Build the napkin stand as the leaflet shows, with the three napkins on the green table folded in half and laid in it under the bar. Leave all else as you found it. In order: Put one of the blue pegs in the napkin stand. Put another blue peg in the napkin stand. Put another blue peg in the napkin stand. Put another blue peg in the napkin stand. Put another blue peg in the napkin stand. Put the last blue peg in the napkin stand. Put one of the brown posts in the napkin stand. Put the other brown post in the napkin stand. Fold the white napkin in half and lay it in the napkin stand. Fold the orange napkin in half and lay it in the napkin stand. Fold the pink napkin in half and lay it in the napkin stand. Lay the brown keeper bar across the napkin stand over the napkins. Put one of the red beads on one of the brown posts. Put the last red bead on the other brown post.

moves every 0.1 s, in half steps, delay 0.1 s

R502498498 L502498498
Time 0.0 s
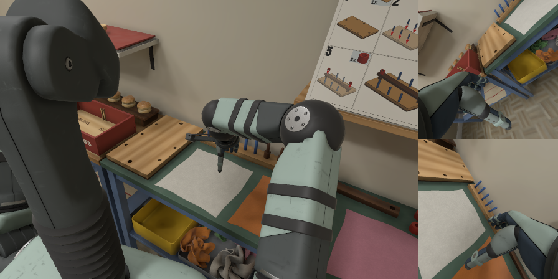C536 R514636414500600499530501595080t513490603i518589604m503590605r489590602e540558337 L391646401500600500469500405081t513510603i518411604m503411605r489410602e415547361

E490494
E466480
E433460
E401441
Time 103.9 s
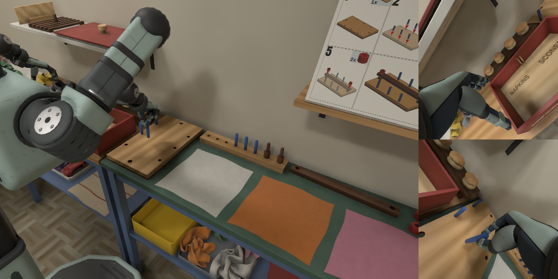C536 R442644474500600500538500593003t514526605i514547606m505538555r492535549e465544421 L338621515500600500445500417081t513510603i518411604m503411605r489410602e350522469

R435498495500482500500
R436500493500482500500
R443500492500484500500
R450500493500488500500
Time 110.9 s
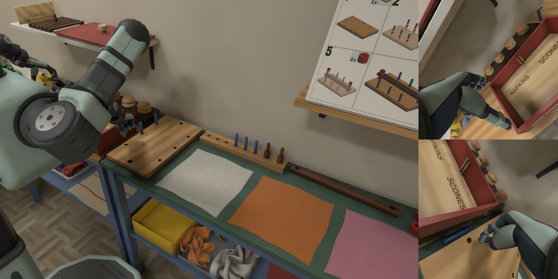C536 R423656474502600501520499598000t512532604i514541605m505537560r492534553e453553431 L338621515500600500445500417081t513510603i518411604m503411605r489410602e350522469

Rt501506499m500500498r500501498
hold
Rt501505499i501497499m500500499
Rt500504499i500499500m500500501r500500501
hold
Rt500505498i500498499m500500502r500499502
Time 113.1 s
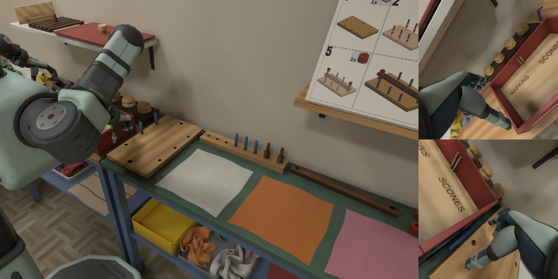C536 R420657474501600500538500593059t512489603i513586605m505537563r492534555e448557434 L338621515500600500445500417081t513510603i518411604m503411605r489410602e350522469

R497500497500508500500e492512506
R496500499500506500500e499512504
R496500499500506500500e500516506
R497502497500508500500e500518506
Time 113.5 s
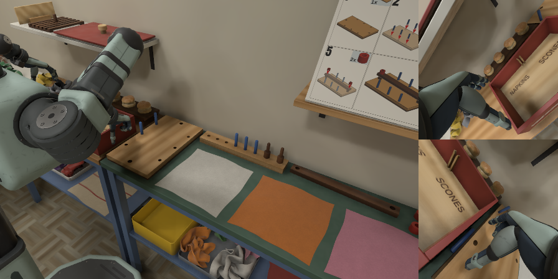C536 R419657474501600500543500590059t512489603i513586605m505537563r492534555e447560435 L338621515500600500445500417081t513510603i518411604m503411605r489410602e350522469

R497502497500508500500e499516504
R494502497500508500500
R496500499501508501500
R496502499501506501500
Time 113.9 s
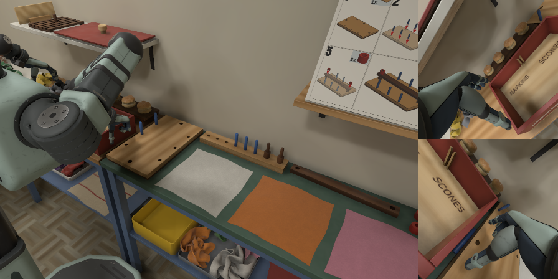C536 R418658474500600500548500588059t512489603i513586605m505537563r492534555e446562436 L338621515500600500445500417081t513510603i518411604m503411605r489410602e350522469

R496506499500506500500
R496506499500506500500
R496508499500506500500
R497510497500506500500
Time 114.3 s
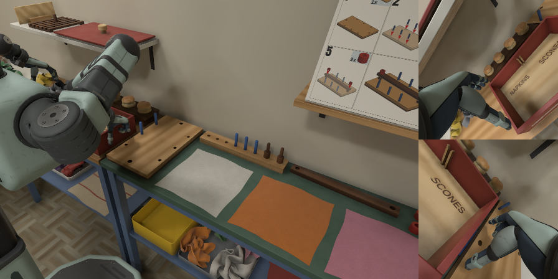C536 R417659474500600500552500585059t512489603i513586605m505537563r492534555e443564437 L338621515500600500445500417081t513510603i518411604m503411605r489410602e350522469

R497512497
R499514499
R499514499
R499510499
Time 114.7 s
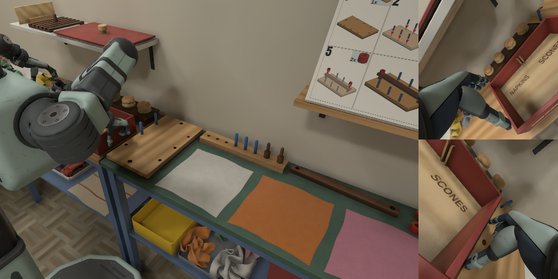C536 R416663474500600500554500584060t512489603i513587605m505537563r492534555e442566438 L338621515500600500445500417081t513510603i518411604m503411605r489410602e350522469

R499508499
R499508499
hold
hold
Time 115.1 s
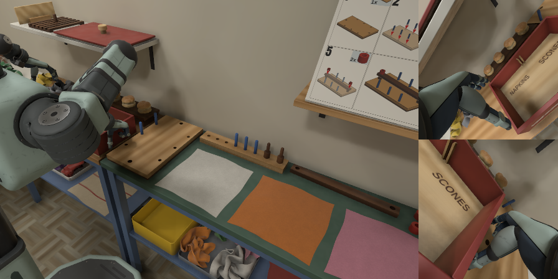C536 R416664475500600500553500585060t512489603i513587605m505537563r492534555e441568438 L338621515500600500445500417081t513510603i518411604m503411605r489410602e350522469

R500500497
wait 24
R500500497
R501504499
R501508499
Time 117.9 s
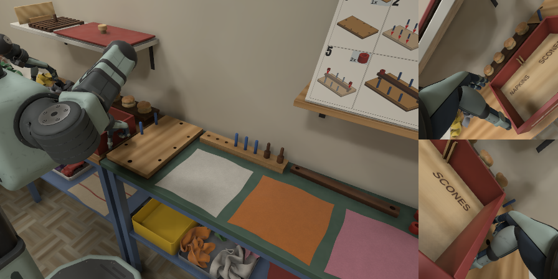C536 R416665475500600500553500585060t512489603i513588604m505537563r492534555e441568438 L338621515500600500445500417081t513510603i518411604m503411605r489410602e350522469

R501508499
R501508499
R503510497
R501510496
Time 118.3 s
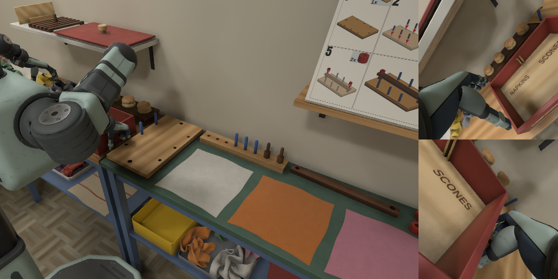C536 R416667475500600500553500585060t512489603i513588604m505537563r492534555e441570439 L338621515500600500445500417081t513510603i518411604m503411605r489410602e350522469

R500508497e507516501
R500508497e514520500
R501508499e510522501
R501508499e507520501
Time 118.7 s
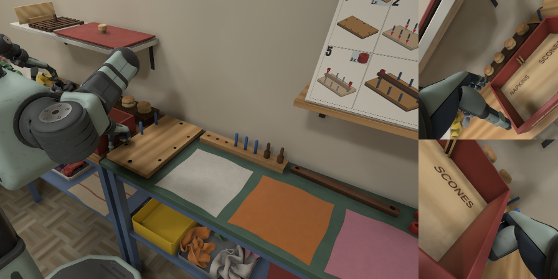C536 R416669475500600500553500585060t512489603i513588604m505537563r492534555e443574439 L338621515500600500445500417081t513510603i518411604m503411605r489410602e350522469

R500506497
R500506497
R500504497
R500502497
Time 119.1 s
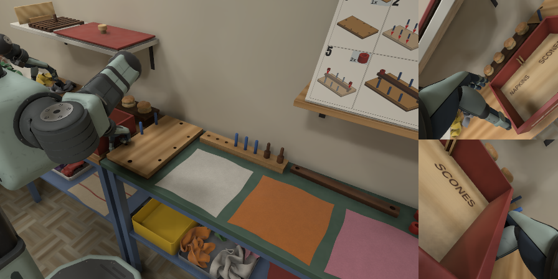C536 R416671475500600500553500585060t512489603i513588604m505537563r492534555e443576439 L338621515500600500445500417081t513510603i518411604m503411605r489410602e350522469

R501502496
R501502496
hold
hold
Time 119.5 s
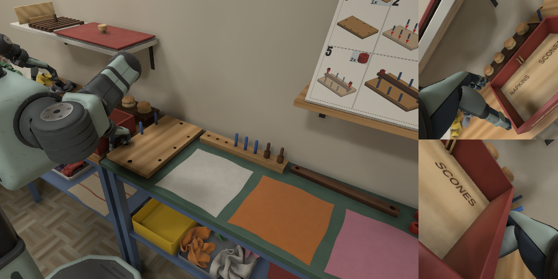C536 R416671475500600500553500584055t513494603i513588604m505537563r492534555e443576439 L338621515500600500445500417081t513510603i518411604m503411605r489410602e350522469

Rt500501500
hold
hold
hold
hold
hold
hold
hold
Rt499501500
hold
Rt499502500
hold
Rt500502500
Rt500502500
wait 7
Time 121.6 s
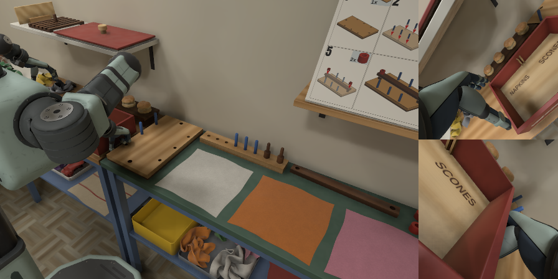C536 R416671475500600500553500585055t513494603i513588604m505537563r492534555e443576439 L338621515500600500445500417081t513510603i518411604m503411605r489410602e350522469

Rt499504502i500498500
Rt499510502i499495501
Rt499509501i499495501
Rt500501500i500499500
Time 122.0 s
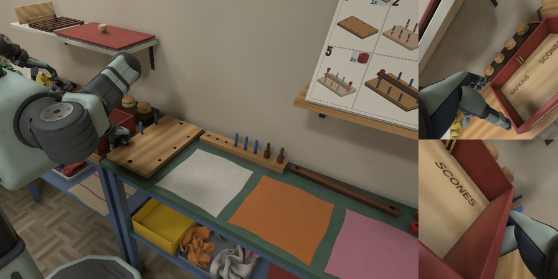C536 R416671475500600500553500584049t513498605i512583606m505537563r492534555e443576439 L338621515500600500445500417081t513510603i518411604m503411605r489410602e350522469

Rt499504501i500496501m500500499r500500499
Rt499510502i500492502m500500497r500500497
Rt499513502
Rm500500497
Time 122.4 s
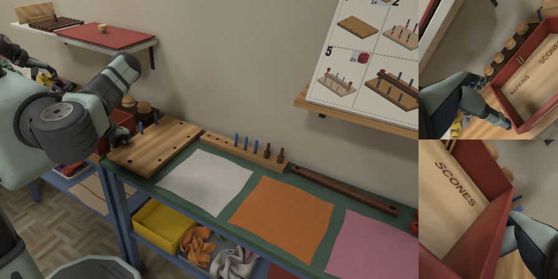C536 R416671475500600500554500584049t513497605i512582606m505537560r492534553e443576439 L338621515500600500445500417081t513510603i518411604m503411605r489410602e350522469

Rt500512501m500500497r500500498
R501500499t500511501r500500498
Rm500500497r500500498
hold
R500496497m500500498r500500498
R500494497m500500498
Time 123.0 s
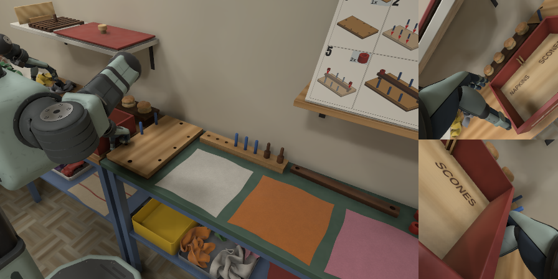C536 R416671475500600500553500585049t513498605i512582606m505537556r492534550e443576439 L338621515500600500445500417081t513510603i518411604m503411605r489410602e350522469

R501488499
R500482497t499511501i501492502m500501498r500501498
R500476497
R499472499
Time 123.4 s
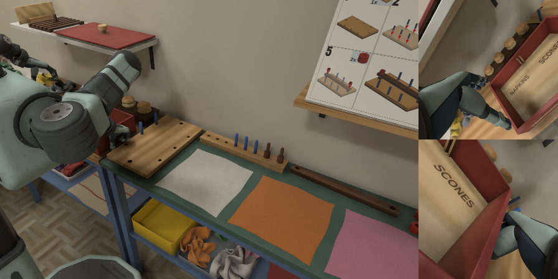C536 R416669475500600500553500585049t513498605i513582606m505537554r492535548e443573439 L338621515500600500445500417081t513510603i518411604m503411605r489410602e350522469

R500468497
R503464497r500501499
R514466491500502500500
R528474486500504500500
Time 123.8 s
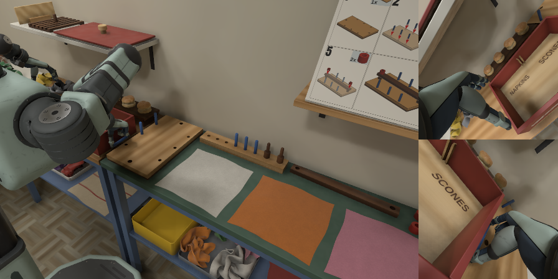C536 R417661475500600500554500584049t512498605i513582606m505538553r492535547e445568438 L338621515500600500445500417081t513510603i518411604m503411605r489410602e350522469

R537484483500506500500t501511501
R542494483500508500500e518476490
R547498484500508500500e518476490
R547498487500506500500
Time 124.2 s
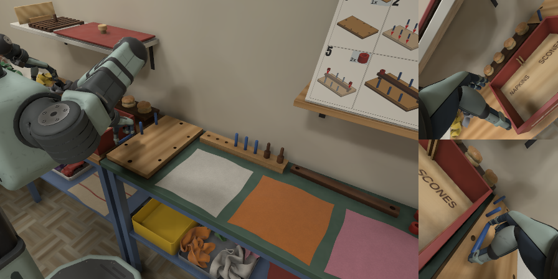C536 R425659472500600500558500582049t512498605i513582606m505538553r492536547e450563435 L339621515500600500445500417081t513510603i518411604m503411605r489410602e350522469

R548500494500506500500
R548500500500506500500
R548500505500506500500
R545500508500506500500t502510501i499492501
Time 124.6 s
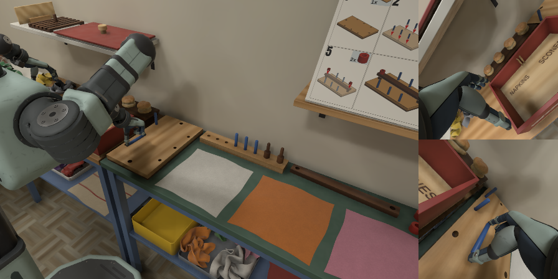C536 R436659471500600500561500579049t512498605i513582606m505538553r492536546e458562433 L338621515500600500445500417081t513510603i518411604m503411605r489410602e350522469

R541500507500506500500
R537500505500506500500
R531502505500506500500
R525506506
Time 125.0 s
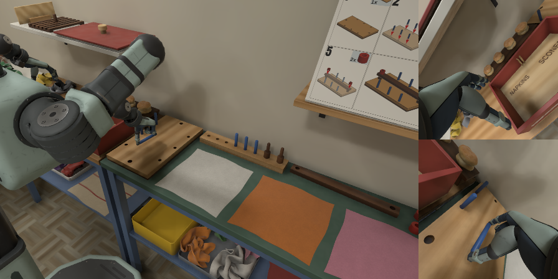C536 R444659473500600500565500576048t514499605i512582606m505538553r492536546e463562430 L338621515500600500445500417081t513510603i518411604m503411605r489410602e350522469

R517512500
R507516499
R501512499503502500500
R500508497t499510501
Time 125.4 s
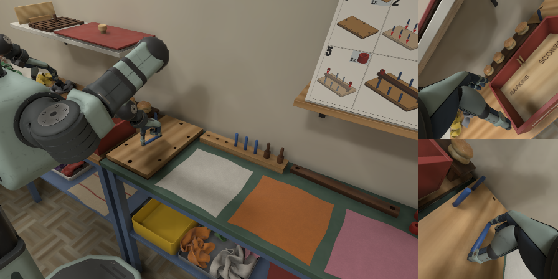C536 R447662474500600500566500575048t514499605i512582606m505538553r492536546e464564430 L338621515500600500445500417081t513510603i518411604m503411605r489410602e350522469

R500504497500500500500
hold
hold
hold
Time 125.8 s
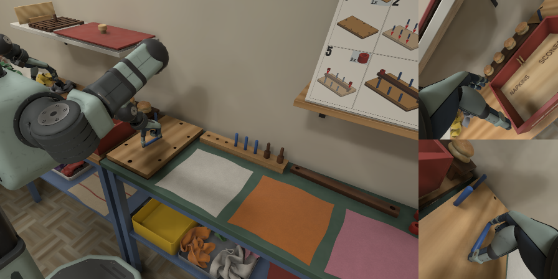C536 R447663474500600500566500575048t513499605i512583606m505538553r492536546e464564431 L338621515500600500445500417081t513510603i518411604m503411605r489410602e350522469

R500502497
R500504497
R500506497
R500506497
R500504497
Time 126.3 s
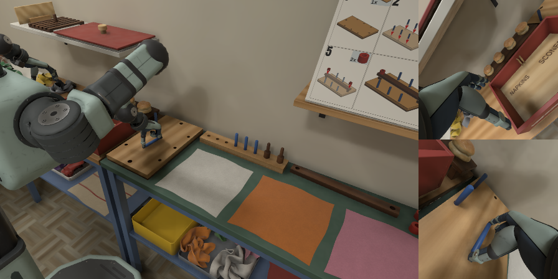C536 R447665474500600500566500575048t513499605i512583606m505538553r492536546e464565431 L338621515500600500445500417081t513510603i518411604m503411605r489410602e350522469

R500502497
R501502499
R501502499
R500498497
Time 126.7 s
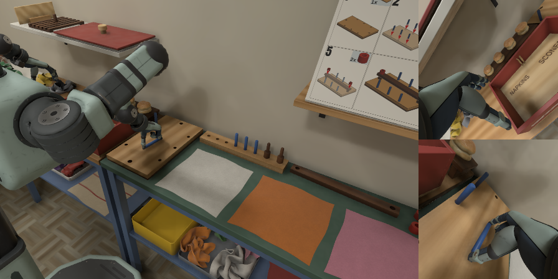C536 R447665474500600500566500575048t513499605i512583606m505538553r492536546e464566431 L338621515500600500445500417081t513510603i518411604m503411605r489410602e350522469

hold
hold
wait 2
Rt499509501i501491502
Rt499507501i501493502
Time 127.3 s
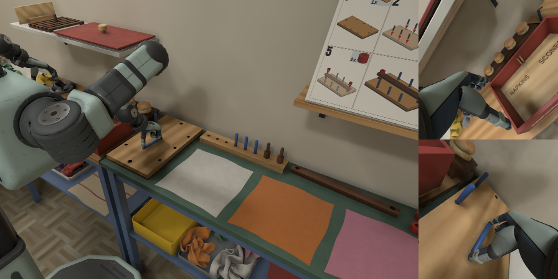C536 R447665474500600500566500575048t513499605i512583606m505538553r492536546e464566431 L338621515500600500445500417081t513510603i518411604m503411605r489410602e350522469

Rt500503501i500497501
Rt501500500i499500500
Rt501500500
Rt501500500i500501500
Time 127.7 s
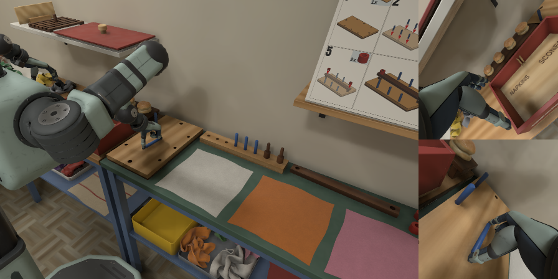C536 R447665474500600500566500575050t513497605i512584605m505538553r492536546e464566431 L338621515500600500445500417081t513510603i518411604m503411605r489410602e350522469

Rt500499500
Rt500498500i500502499
Rt500493499i500505499m500499502r500499502
Ri501506498m500500505r500499504
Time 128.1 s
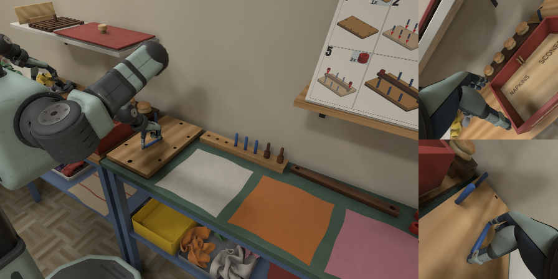C536 R447665474500600500566500575053t513495605i512584605m505538553r492536547e464566431 L338621515500600500445500417081t513510603i518411604m503411605r489410602e350522469

Ri501505499m500500505r500499504
Ri500501500m500500505r500499505
Rm500499504r500499505
Rm500499504
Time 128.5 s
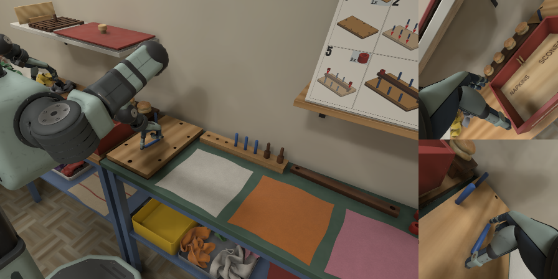C536 R447665474500600500566500575060t513490603i513589604m505537559r492534552e464566431 L338621515500600500445500417081t513510603i518411604m503411605r489410602e350522469

hold
Rr500500501
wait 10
R500496497
R500494497
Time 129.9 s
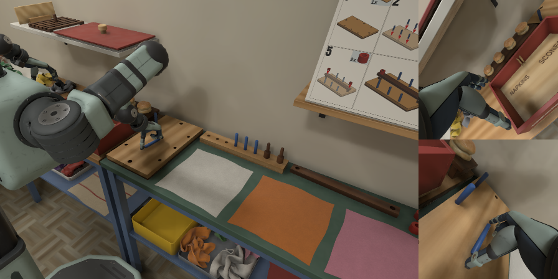C536 R447665474500600500566500575060t513490603i513589604m505536562r492534555e464565431 L338621515500600500445500417081t513510603i518411604m503411605r489410602e350522469

R501490499
R500486497
R500484497
R500482497
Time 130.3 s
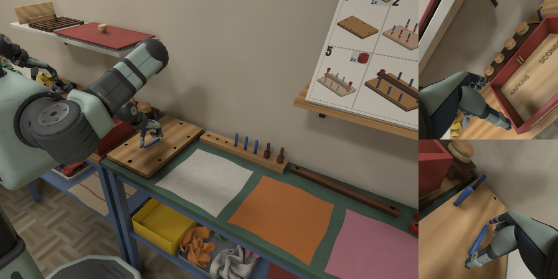C536 R447662474500600500566500575060t513490603i513589604m505536562r492534555e464563430 L338621515500600500445500417081t513510603i518411604m503411605r489410602e350522469

R500482497
R500486497
R500492497
hold
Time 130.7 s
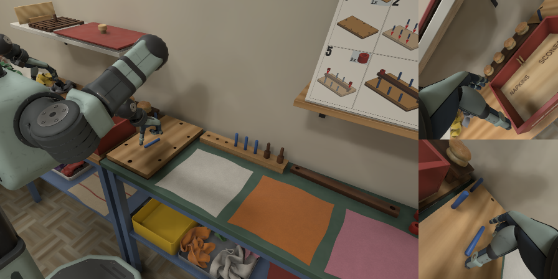C536 R447660474500600500566500575060t513490603i513589604m505536562r492534555e464561430 L338621515500600500445500417081t513510603i518411604m503411605r489410602e350522469

hold
R500500497501496499500t499505501i500499500
R500498497500494497500t500509501i500496501
R501498496500490494500t500511501i500493501
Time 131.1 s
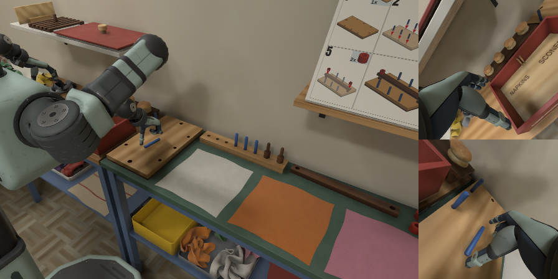C536 R447660474501600500564499576054t513494604i513587604m505536562r492534555e464561430 L338621515500600500445500417081t513510603i518411604m503411605r489410602e350522469

R500498494500488494500t500511500i500491501
R499496496500484492500t500511500i500490501
R499496496500482492500t500511500i500490500
R499496493500478489500t500512500i500489500
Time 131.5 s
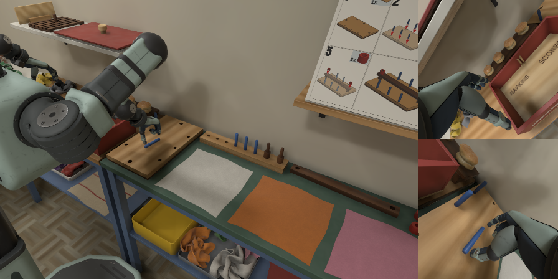C536 R447659474507600500555496584035t513508605i513575606m505536562r492534555e463560430 L338621515500600500445500417081t513510603i518411604m503411605r489410602e350522469

R499496493500476489500t500506500i500490500
R497496494500476489500i500490500
R500496494501476487500t500501500i500495500
R500496494500476489500t500502500i500495500
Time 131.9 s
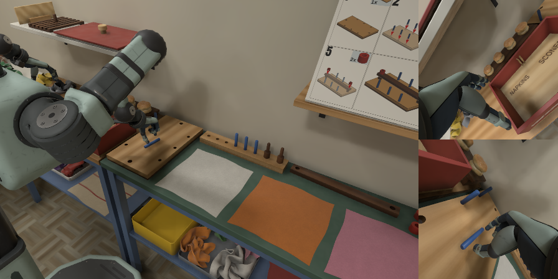C536 R447658473516599502538492592022t513514605i513563606m505536562r492534555e463558429 L338621515500600500445500417081t513510603i518411604m503411605r489410602e350522469

R499496493500476489500t500503500
R499496493500476489500i500496499
R499496493499474487500t500508499i501491499m500500498r500500498
R500496494500476486500t499500500i500499500m500501500r500500501e508496494
